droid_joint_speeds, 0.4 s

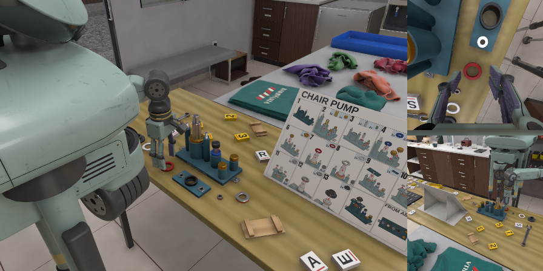R joints -105 97 73 141 72 96 35, 471 160 48, 0 0 -100, -96 -29 0, 60. Torso joints 578. Base. Camera 52 -452 598, 58 61 -54, 71 -70 -2

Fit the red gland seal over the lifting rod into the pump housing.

[0.00, -0.02, 0.06, -0.02, 0.07, -0.01, 0.03, 0.50, 0.000, 0.000, 0.000, 0.000]
